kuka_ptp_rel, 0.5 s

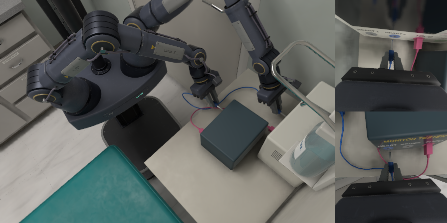R joints -61 73 0 74 -45 43 83, 396 274 863, 42 7 -91, 17 -99 0, 14. L joints 31 41 4 89 -29 19 -1, 560 440 850, 42 5 -91, 14 -99 0, 13. Torso joints 524. Base. Camera 768 -51 1717, -46 16 -87, 56 81 -15

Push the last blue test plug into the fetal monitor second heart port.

R: PTP_REL {A1 0.25, A2 1.74, A3 -0.18, A4 -1.67, A5 0.02, A6 -0.26, A7 -0.23}
R: GRIP(0.0)
L: PTP_REL {A1 -0.71, A2 0.20, A3 -0.44, A4 -0.01, A5 -0.11, A6 -0.14, A7 0.60}
L: GRIP(0.0)
